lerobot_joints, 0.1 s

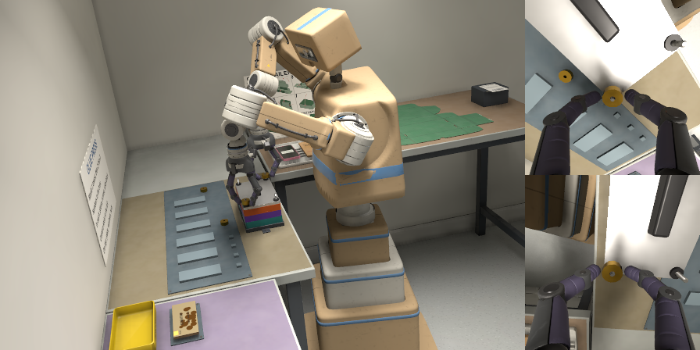R joints 145 -4 -121 120 -36 30 -160, 281 -65 99, 0 0 -100, 97 24 0, 31, tips 0 -24 146, 0 23 147. L joints 123 13 -104 111 -72 25 159, 342 120 100, 0 0 -100, -87 49 0, 31, tips 0 24 146, 0 -23 147. Torso joints 395. Base. Camera 198 1623 810, 5 -92 -39, -99 0 -12
{"right_j1.pos": 145.3, "right_j2.pos": -3.6, "right_j3.pos": -121.3, "right_j4.pos": 119.7, "right_j5.pos": -35.7, "right_j6.pos": 30.1, "right_j7.pos": -160.4, "right_grip.pos": 24, "right_thumb_x.pos": 0.0, "right_thumb_y.pos": -23.8, "right_thumb_z.pos": 146.2, "right_index_x.pos": 0.0, "right_index_y.pos": 23.4, "right_index_z.pos": 147.2, "left_j1.pos": 123.5, "left_j2.pos": 12.7, "left_j3.pos": -104.2, "left_j4.pos": 111.2, "left_j5.pos": -72.5, "left_j6.pos": 24.6, "left_j7.pos": 159.2, "left_grip.pos": 24, "left_thumb_x.pos": 0.0, "left_thumb_y.pos": 23.9, "left_thumb_z.pos": 146.2, "left_index_x.pos": 0.0, "left_index_y.pos": -23.3, "left_index_z.pos": 146.6, "t1.pos": 394.5, "forward.pos": 0.0, "left.pos": 0.0, "turn_left.pos": 0.0}

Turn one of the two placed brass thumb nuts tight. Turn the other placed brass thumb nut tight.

{"right_j1.pos": 145.2, "right_j2.pos": -3.5, "right_j3.pos": -121.3, "right_j4.pos": 119.6, "right_j5.pos": -35.7, "right_j6.pos": 30.1, "right_j7.pos": -160.3, "right_grip.pos": 13, "right_thumb_x.pos": 0.0, "right_thumb_y.pos": -16.8, "right_thumb_z.pos": 144.2, "right_index_x.pos": 0.0, "right_index_y.pos": 12.4, "right_index_z.pos": 144.2, "left_j1.pos": 123.5, "left_j2.pos": 12.6, "left_j3.pos": -104.3, "left_j4.pos": 111.0, "left_j5.pos": -72.4, "left_j6.pos": 24.7, "left_j7.pos": 158.6, "left_grip.pos": 13, "left_thumb_x.pos": 0.0, "left_thumb_y.pos": 16.9, "left_thumb_z.pos": 144.2, "left_index_x.pos": 0.0, "left_index_y.pos": -13.3, "left_index_z.pos": 143.6, "t1.pos": 394.5, "forward.pos": 0.1, "left.pos": 0.0, "turn_left.pos": 0.0}
